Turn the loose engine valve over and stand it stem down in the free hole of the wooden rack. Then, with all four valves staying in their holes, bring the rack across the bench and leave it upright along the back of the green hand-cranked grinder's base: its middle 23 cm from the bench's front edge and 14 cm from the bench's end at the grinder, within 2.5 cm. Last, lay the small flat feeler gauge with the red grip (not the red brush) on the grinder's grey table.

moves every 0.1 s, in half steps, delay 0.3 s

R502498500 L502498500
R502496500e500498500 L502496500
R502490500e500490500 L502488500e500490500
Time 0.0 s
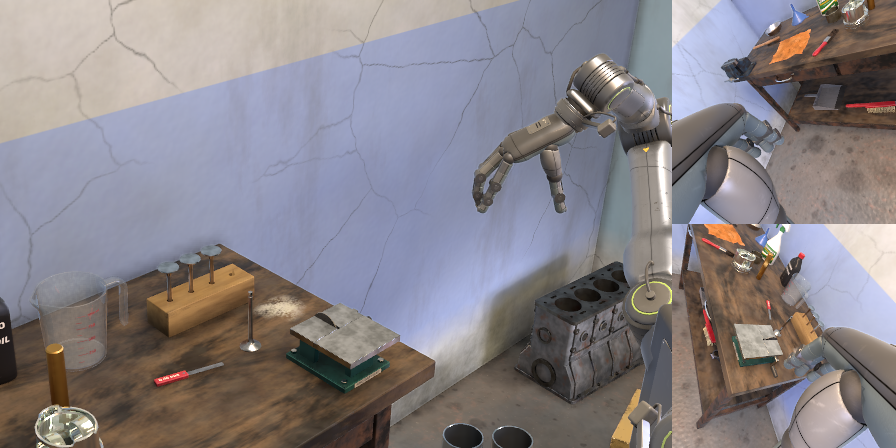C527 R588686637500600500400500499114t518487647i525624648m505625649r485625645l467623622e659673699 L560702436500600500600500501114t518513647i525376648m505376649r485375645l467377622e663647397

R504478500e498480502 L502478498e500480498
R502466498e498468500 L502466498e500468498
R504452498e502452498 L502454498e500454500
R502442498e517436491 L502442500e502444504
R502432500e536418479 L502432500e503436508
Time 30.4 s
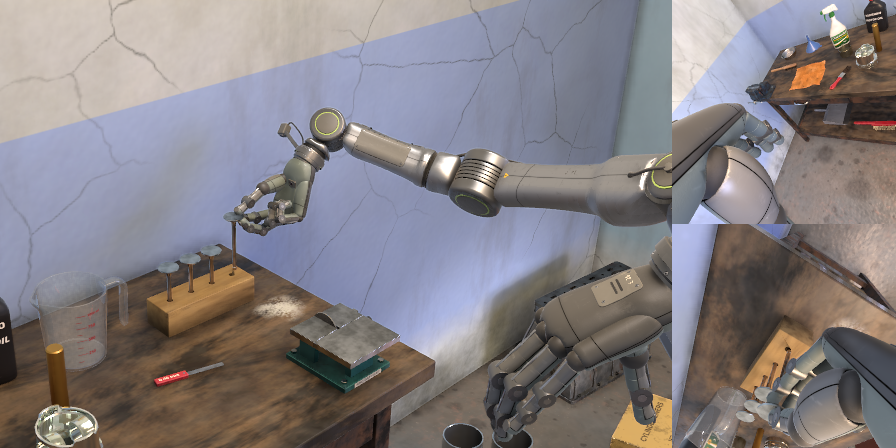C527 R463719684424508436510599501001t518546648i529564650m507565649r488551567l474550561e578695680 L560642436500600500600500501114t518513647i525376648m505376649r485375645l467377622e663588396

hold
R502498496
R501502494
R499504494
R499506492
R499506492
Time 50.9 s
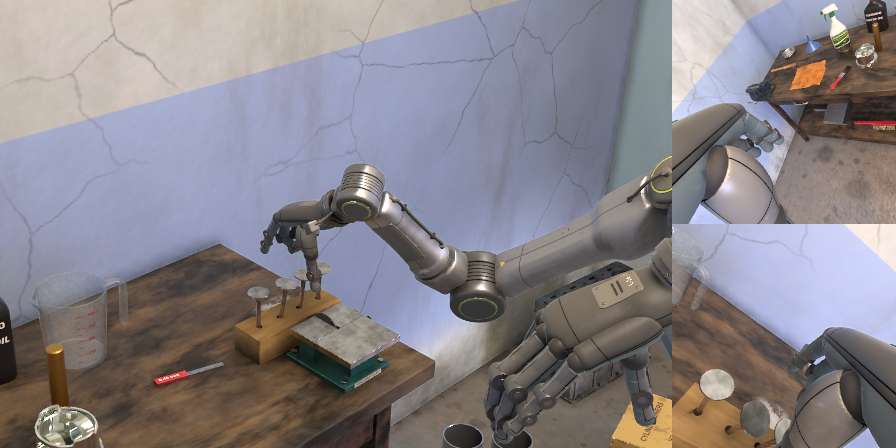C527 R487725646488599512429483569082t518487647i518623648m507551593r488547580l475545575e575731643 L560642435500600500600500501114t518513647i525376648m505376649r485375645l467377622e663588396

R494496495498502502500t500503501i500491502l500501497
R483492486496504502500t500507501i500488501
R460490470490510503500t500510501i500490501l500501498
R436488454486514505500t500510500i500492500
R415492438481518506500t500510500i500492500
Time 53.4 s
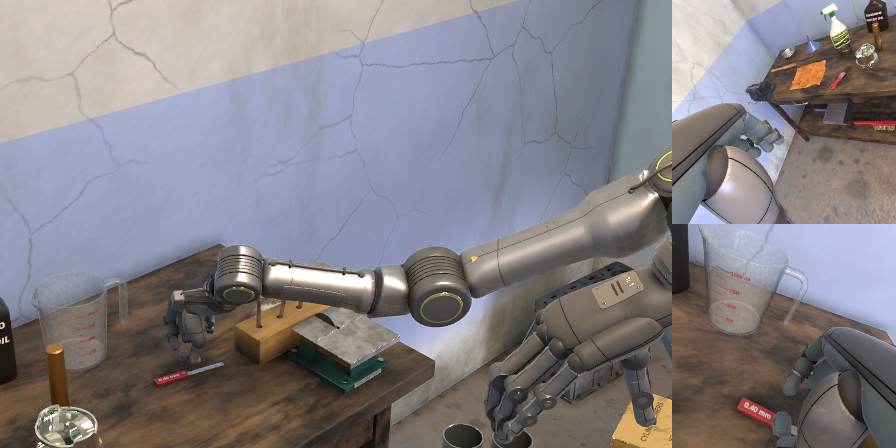C527 R441753611482598490449499586008t520536626i521572628m508552586r488548577l475547569e551710606 L560642435500600500600500501114t518513647i525376648m505376649r485375645l467377622e664588396

R504504502
R502512502
R502528502498500500500
R500542502
R498548502
R498548500
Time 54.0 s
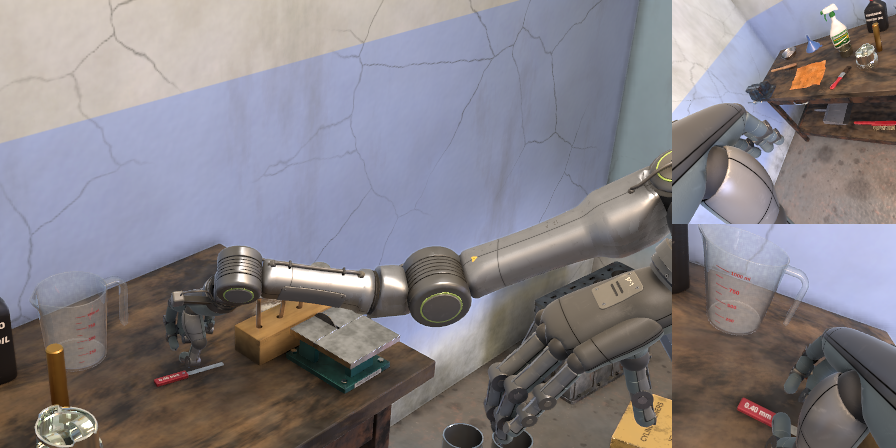C527 R441753611482598490449499586013t520534628i521578630m508552588r488548579l475547571e551710606 L560642435500600500600500501114t518513647i525376648m505376649r485375645l467377622e664588396

R498540500500498500500
R500532500
R502522500
R502514502
hold
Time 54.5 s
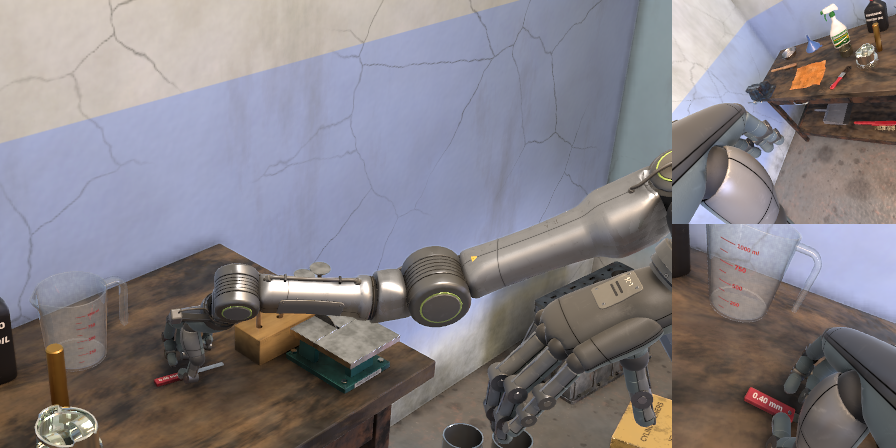C527 R440762611482598489449500586013t520534628i521578630m508552588r488548579l475547571e550709605 L560642435500600500600500501114t518513647i525376648m505376649r485375645l467377622e664588396

hold
hold
Ri500501500
hold
hold
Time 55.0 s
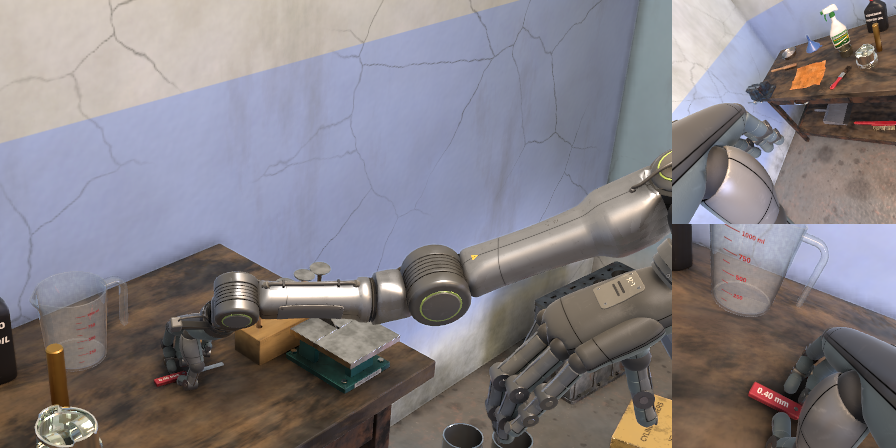C527 R440765611482598489448500586013t520534628i521577629m508552588r488548579l475547571e550708604 L560642435500600500600500501114t518513647i525376648m505376649r485375645l467377622e663588396

Rt500503501i500497501
Rt500504501i500496501
R504504502i500496501
Rt500503500i500495500
Ri500495500
Ri500495500
Rt500502500i500495500
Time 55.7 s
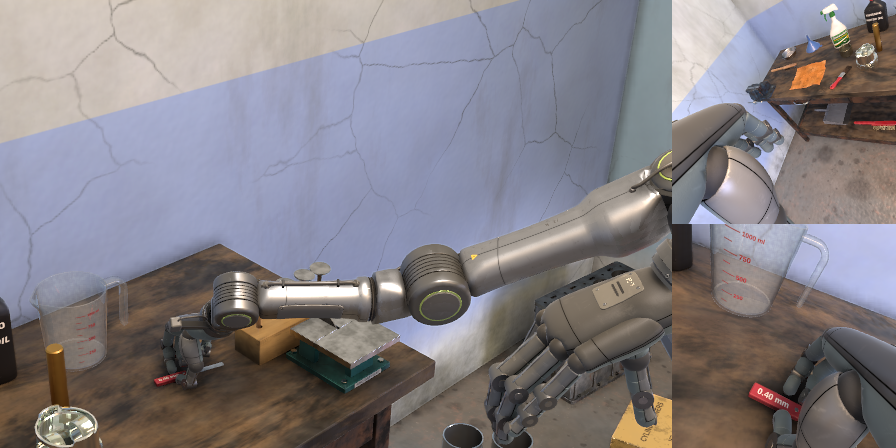C527 R439765611482598489448500586008t520537628i521575630m508552588r488548579l475547571e550707604 L560642435500600500600500501114t518513647i525376648m505376649r485375645l467377622e663588397

Rt500498500i500499500
Rt500501499i500498499m500500498r500500498l500500498
Rt501502499m500500496r500500496l501500497
Rt501503499i501497499
Rm500500496r500500496l501501497
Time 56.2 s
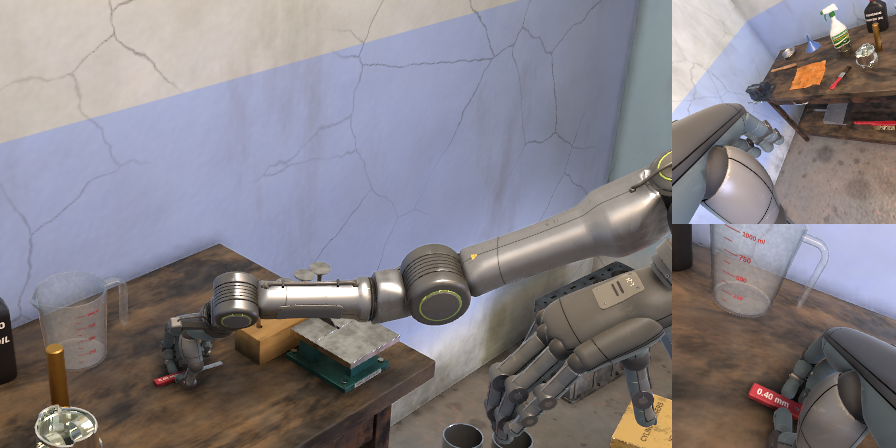C527 R439765611482598489448500586005t520538627i522570629m508552588r488548579l475547571e550707604 L560642435500600500600500501114t518513647i525376648m505376649r485375645l467377622e663588397

Rt500503500m500500496r500500497l501500497
hold
Rm500500496r500501497l500500497
hold
Ri500497499m500500497r500501497l500501498
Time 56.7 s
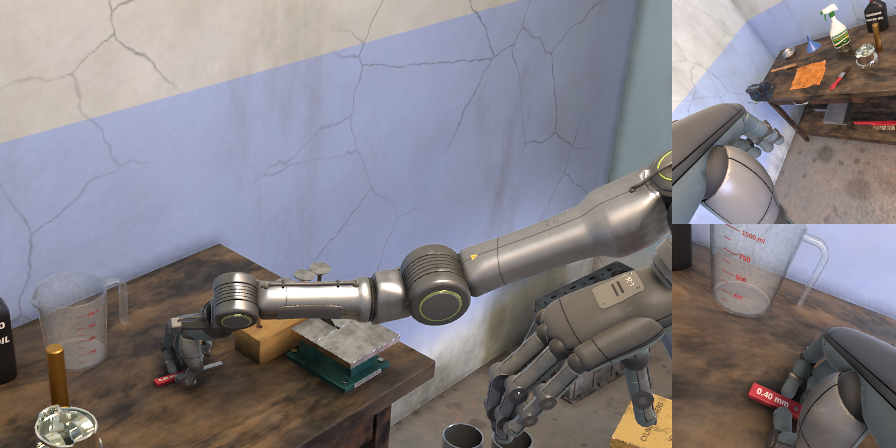C527 R439765611482598489448500586004t521539627i522569629m508552581r488548573l475547566e550708604 L560642435500600500600500501114t518513647i525376648m505376649r485375645l467377622e663588396

R506498501
R508492499m500501498r500501498l500501499
R514478495
R521464490r499501499
R534450479498500500500t500502499i500498499m500500502r499501501l500500501
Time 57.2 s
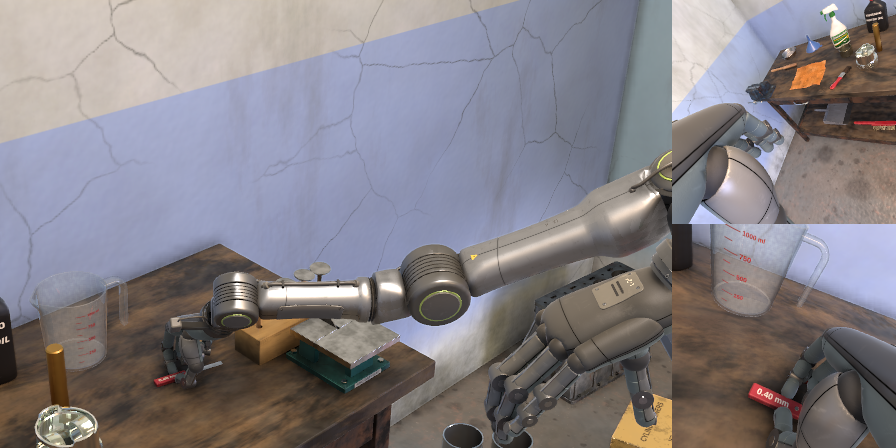C527 R439765611482598489448500586003t521540627i522569629m508552577r488549570l475548563e550708604 L560642435500600500600500501114t518513647i525376648m505376649r485375645l467377622e663588396

R549444470496498500500m500499503r500500502
R562442463492494499500m500499503l501500502
R574442462490490501500t500503499i500497499
R584444463486484501500
R595444466486478501500t501504499i501496499m500500499r500500499l500500499
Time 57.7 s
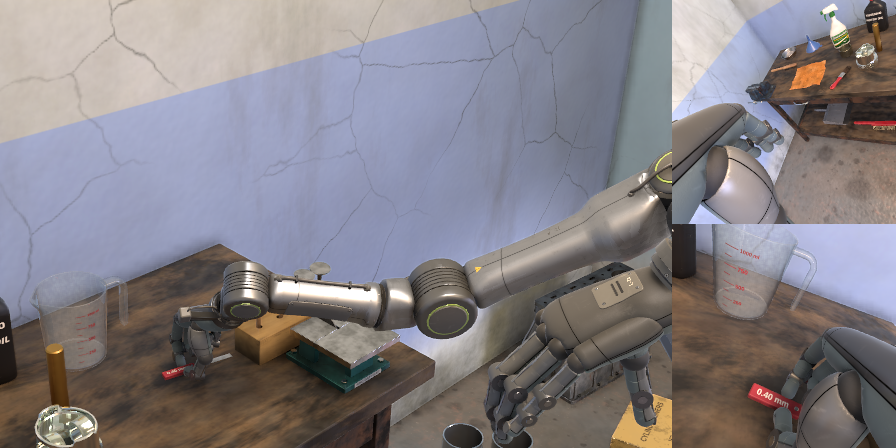C527 R445758607482598488448501585004t521539627i522569629m508552579r488550570l474548563e553714605 L560642435500600500600500501114t518513647i525376648m505376649r485375645l467377622e664588396

R603444471484472501500
R614446478486466501500m500501498r500501498l500500498
R622450485486460501500
R629456493490452503500i500496498
R630462502494444503500
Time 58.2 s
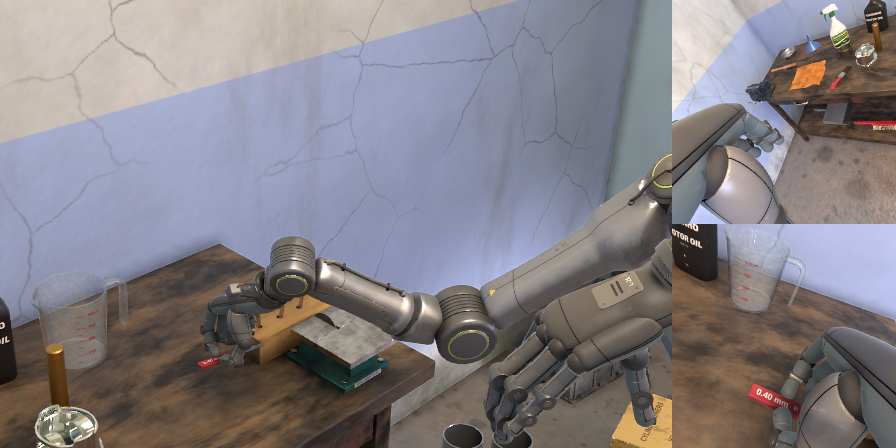C527 R462746599483596478438507578003t521540628i522569630m508552578r488550570l474548563e563729608 L560642435500600500600500501114t518513647i525376648m505376649r485375645l467377622e664588396

R629470512497440506500
R623476517501436506500
R612484522504434504500
R602490527508434505500
R590496530510434503500
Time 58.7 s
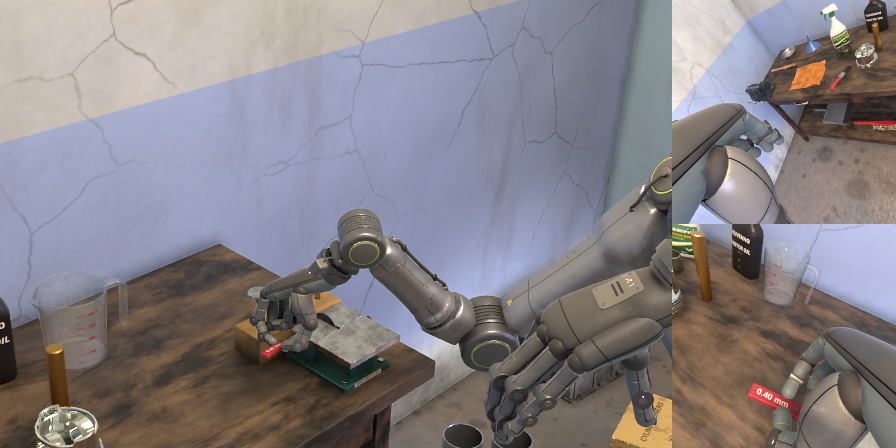C527 R487738598489594469415507552004t521540628i522569630m508553577r488550569l474548562e577741620 L560642435500600500600500501114t518513647i525376648m505376649r485375645l467377622e663588396

R579500533512434503500
R571506538514436503500
R566510544514440503500
R560520552510450503500
R551530559506464501500
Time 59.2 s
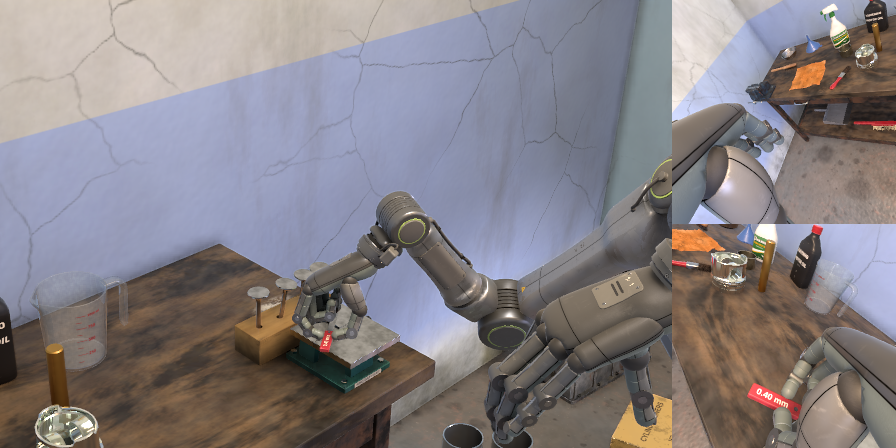C527 R506737604499596473401502510004t521540628i522569630m508553577r488550569l474548562e588744640 L560642435500600500600500501114t518513647i525376648m505376649r485375645l467377622e663588396

R535538553502478500500
R523538538
R510530519
R505518507t500503499
R502510502t500502499i501497499m500500501r499500501l501500501
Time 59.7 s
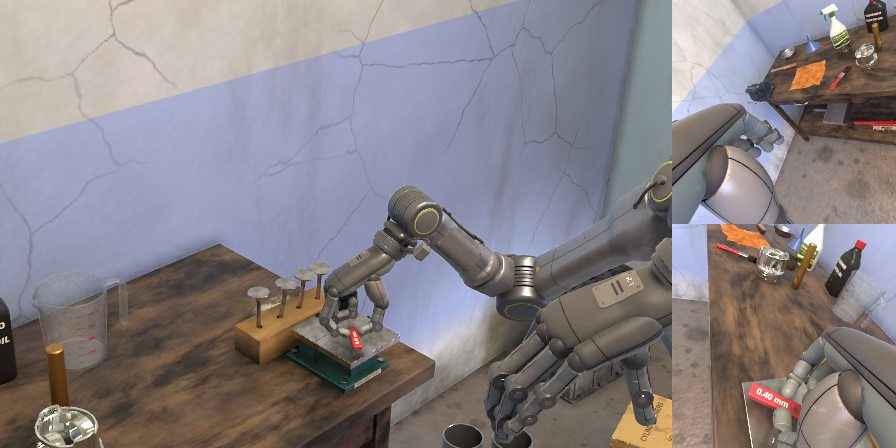C527 R517743614504598479402500482004t521540628i522569630m508553577r488550569l474548562e600741659 L560642436500600500600500501114t518513647i525376648m505376649r485375645l467377622e663588396

Rm500499502r499499502l501500502
Rm500499503r500499502
hold
hold
Rt500502499i500498499
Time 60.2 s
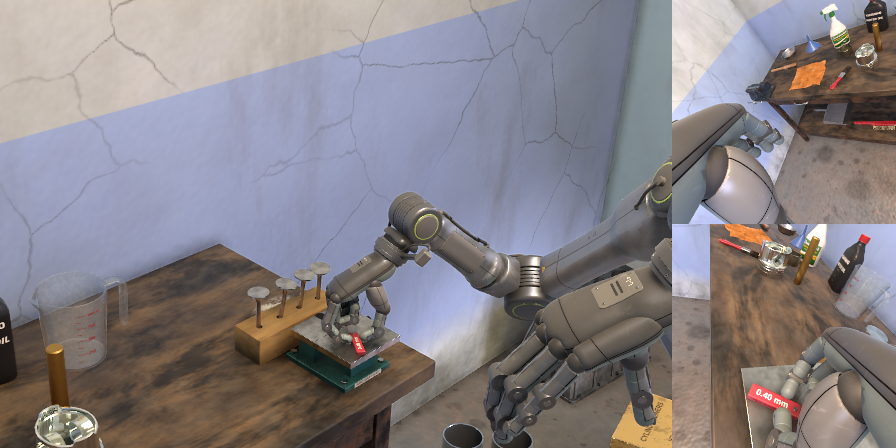C527 R517746615505598479402501481004t521539628i522569630m508552579r488550570l475548564e604742661 L560642435500600500600500501114t518513647i525376648m505376649r485375645l467377622e663588397

R502496500t500501500i500499500
Rt500499500i500501500m500500499
hold
Rt500499500i500501500
R502494500t500501500i500499500
R502484500t500498500i500502500
R502470500t500499500i500501500
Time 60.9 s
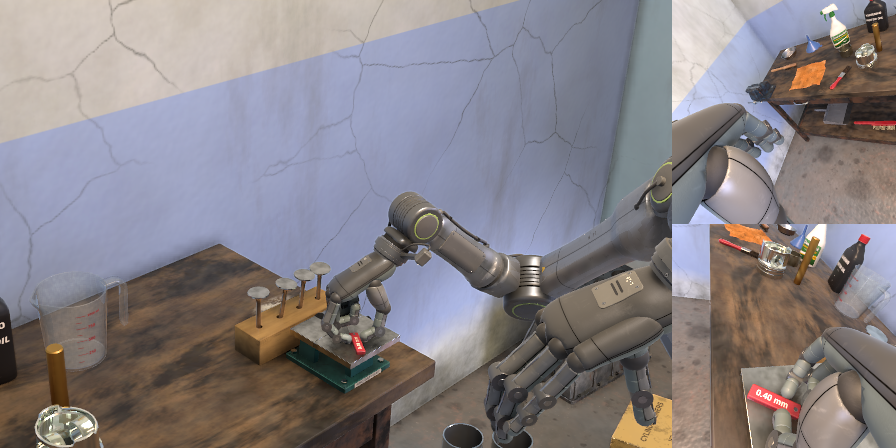C527 R517746615505598479402501481005t521538628i522570630m508552579r488550571l475548564e604742661 L560642436500600500600500501114t518513647i525376648m505376649r485375645l467377622e663588397

R502450500t500495500i499506500m500500502r500500501l500500501
R502436500t500493500i499509499m500500505r500500502l500498503
R502436502t500494500i499508499m500500507r500500504l500499505
R502444500t500498500m500500506l501499505
R504464502l500500502
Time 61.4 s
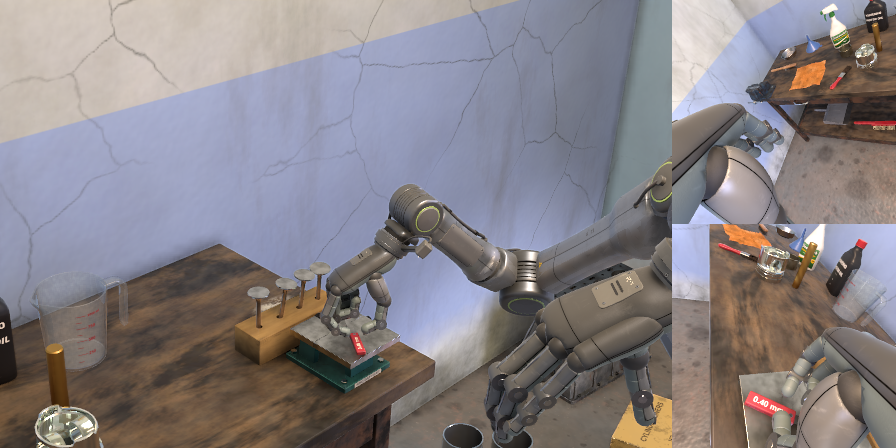C527 R517741615504598479402500481010t521535628i521574630m508552580r488550572l474548565e602740663 L560642436500600500600500501114t518513647i525376648m505376649r485375645l467377622e663588397

R502480500m500500502r500500502l500500502
hold
Rr500499502
hold
Rr500499501
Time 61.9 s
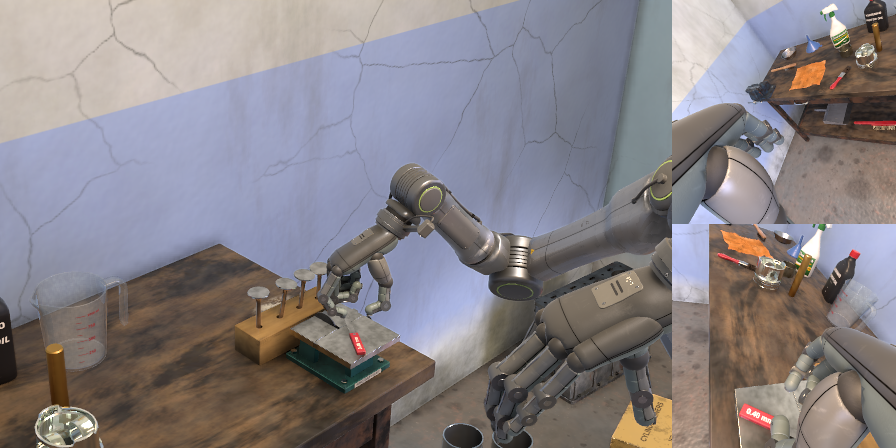C527 R517733615504598479402500481017t521531628i521580630m508552588r488549576l474547570e597734666 L560642436500600500600500501114t518513647i525376648m505376649r485375645l467377622e663588397

R502490500t499496500i499504500r500499501
R502474500t499493500i499507500
R502448500t498491502i498509502
R502420500
R502410500i499503501
R504418500
R504442500
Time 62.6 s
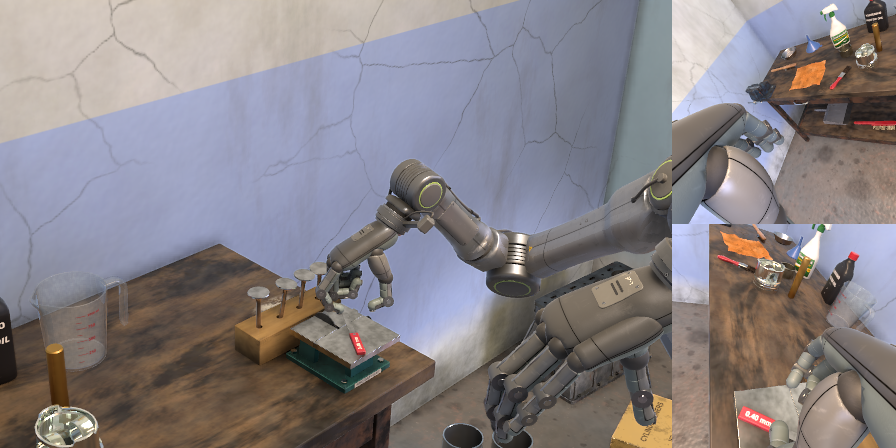C527 R517729615505598479402501481027t519525628i520587630m508552588r488548578l474547571e595732667 L560642436500600500600500501114t518513647i525376648m505376649r485375645l467377622e663588397

R504466500
R502484500500500500500
hold
hold
hold
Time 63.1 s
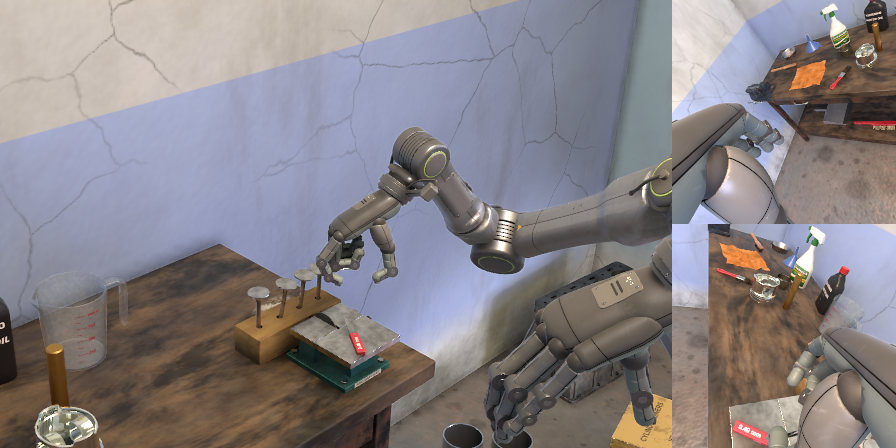C527 R518715615504598479402500481031t519522630i519590631m508552588r488548578l474547571e588722671 L560642436500600500600500501114t518513647i525376648m505376649r485375645l467377622e663588397

hold
hold
hold
hold
hold
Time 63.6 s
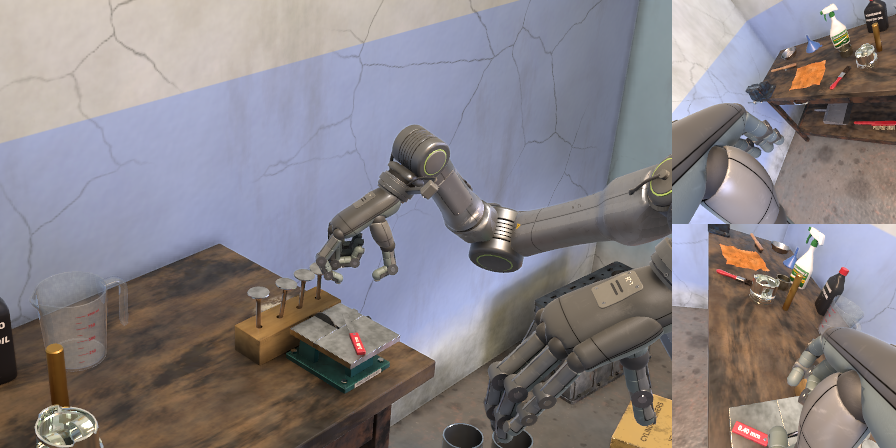C527 R517715615504598479402501481031t519522630i519590631m508552588r488548578l474547571e588721671 L560642436500600500600500501114t518513647i525376648m505376649r485375645l467377622e663588397

hold
hold
hold
hold
hold
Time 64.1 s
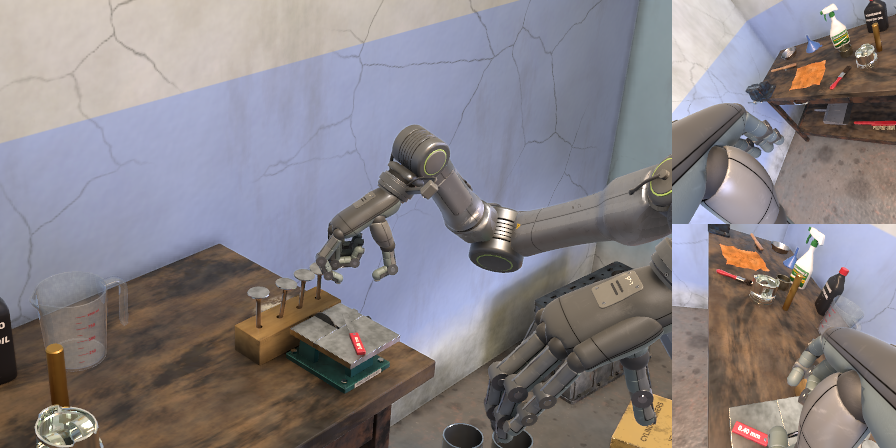C527 R517715615504598479402501481031t519522630i519590631m508552588r488548578l474547571e588721671 L560642436500600500600500501114t518513647i525376648m505376649r485375645l467377622e663588397

done
